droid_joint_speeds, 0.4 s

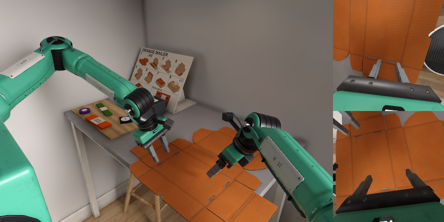R joints 77 37 -78 91 -81 70 -40, 640 -94 45, 1 50 -87, 100 -1 0, 100. L joints 107 34 -113 117 -98 62 -7, 541 84 52, 25 -14 -96, -97 2 -25, 42. Torso joints 513. Base. Camera 122 -395 525, 62 65 -44, 72 -69 -2

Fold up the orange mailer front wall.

[-0.02, 0.00, 0.02, 0.01, -0.01, 0.00, 0.01, 0.09, -0.04, -0.19, 0.06, 0.58, -0.73, 0.06, 0.97, 0.55, 0.001, 0.000, 0.000, 0.000]
